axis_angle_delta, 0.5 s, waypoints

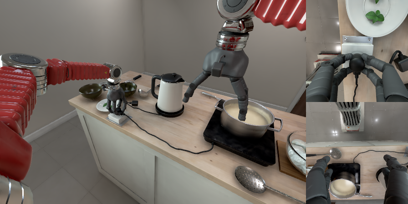R 464 87 320, 0 0 -100, 0 100 0, 126, tips 18 -74 147, 18 74 147, -18 74 147, -18 -74 147. L 529 562 53, 0 0 -100, 100 0 0, 18, tips 19 17 146, 18 -17 146, -18 -14 146, -18 15 146. Head 33 34. Camera 97 49 544, 70 45 -56, 54 -84 0

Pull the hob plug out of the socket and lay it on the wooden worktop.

right position: 0.0 0.0 0.0; rotation: 0.39 -0.92 0.03 0.1
left position: 0.1 -0.8 4.0; rotation: 0.09 0.66 -0.75 0.5; gripper: 0.3; thumb: -0.1 -3.2 -1.8; index: 0.0 4.6 -3.1; middle: 0.0 4.5 -3.3; ring: 0.0 -4.5 -3.3
